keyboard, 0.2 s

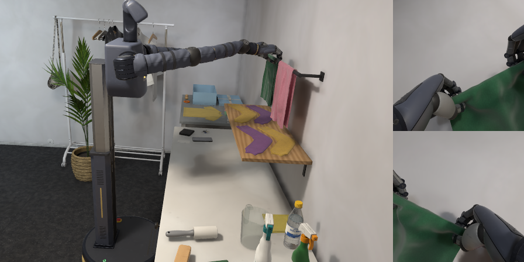R 460 251 1877, 63 73 26, 76 -65 0, 12, tips 14 33 124, 21 61 125, 4 61 124, -13 59 122, -27 63 109. L 458 249 2056, 79 57 -24, -58 81 0, 12, tips 15 -33 125, 22 -61 126, 4 -60 125, -13 -57 122, -27 -61 109. Base. Camera 1042, 2 35 94, 100 -6 0

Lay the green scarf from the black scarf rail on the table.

R> a2 r2 w1 i2 q1 x12 L> a2 r1 x12 thumb 0 -1 0
